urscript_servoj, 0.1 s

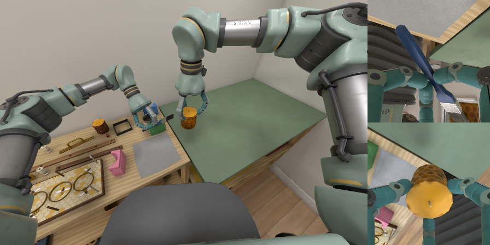R joints 117 20 -99 98 -98 105 18, 461 -48 251, 0 0 -100, -91 -41 0, 56, tips 0 -33 146, 30 18 146, -35 20 146. L joints 89 31 -88 76 -87 113 -1, 478 102 155, -49 -45 -75, 87 -28 -40, 7, tips 0 15 131, 6 -7 131, -6 -8 130. Torso joints 331. Base. Head -4 45. Camera 108 -4 547, 70 -5 -71, -6 -100 0
servoj([2.0421, 0.3413, -1.7316, 1.7044, -1.7179, 1.8387, 0.3177]) # right
rq_move(154) # right
set_thumb([0.000, -0.033, 0.146]) # right
set_index([0.030, 0.018, 0.146]) # right
set_middle([-0.035, 0.020, 0.146]) # right
servoj([1.5510, 0.5479, -1.5310, 1.3257, -1.5224, 1.9756, -0.0239]) # left
rq_move(243) # left
set_thumb([0.000, 0.015, 0.131]) # left
set_index([0.006, -0.007, 0.131]) # left
set_middle([-0.006, -0.008, 0.130]) # left
set_torso([0.331])
set_base([0.000, 0.000, 0.0000])
set_head([-0.0649, 0.7858])

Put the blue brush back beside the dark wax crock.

servoj([2.0347, 0.3792, -1.7336, 1.6976, -1.7399, 1.8618, 0.6675]) # right
rq_move(181) # right
set_thumb([0.001, -0.019, 0.142]) # right
set_index([0.008, 0.006, 0.138]) # right
set_middle([-0.012, 0.010, 0.139]) # right
servoj([1.5906, 0.5517, -1.5824, 1.3089, -1.6009, 1.9633, 0.3137]) # left
rq_move(255) # left
set_thumb([0.000, 0.006, 0.126]) # left
set_index([-0.002, 0.001, 0.122]) # left
set_middle([0.001, 0.001, 0.122]) # left
set_base([0.000, 0.000, -0.0006])
